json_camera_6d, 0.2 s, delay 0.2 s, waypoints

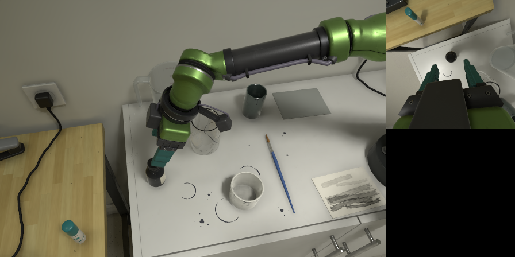R -70 37 607, -34 56 75, -6 -81 58, 63. Camera 667, 2 -59 -81
{"arm": {"position": [-0.070, 0.037, 0.607], "rotation": [-0.937, -0.156, -0.312, -0.059, -0.811, 0.582], "gripper": 0.063}}

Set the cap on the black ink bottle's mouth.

{"arm": {"position": [-0.043, 0.007, 0.565], "rotation": [-0.938, -0.148, -0.314, -0.067, -0.811, 0.581], "gripper": 0.075}}
